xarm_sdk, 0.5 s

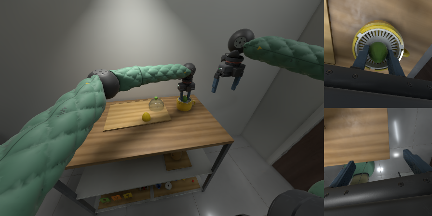R 563 -472 248, 0 0 -100, 0 -100 0, 110. L 784 -374 83, 0 0 -100, -3 -100 0, 41. Camera 146 -30 488, 79 -21 -57, -26 -97 0
right.set_servo_cartesian([562.7, -471.9, 247.7, -179.9, 0.1, 0.0])
right.set_gripper_position(850)
left.set_servo_cartesian([783.6, -374.0, 83.5, 179.9, -0.1, -2.0])
left.set_gripper_position(315)

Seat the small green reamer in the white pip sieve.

right.set_servo_cartesian([562.4, -471.7, 247.9, -180.0, 0.1, 0.0])
left.set_servo_cartesian([783.2, -374.6, 75.5, 179.9, -0.1, -2.0])
left.set_gripper_position(251)
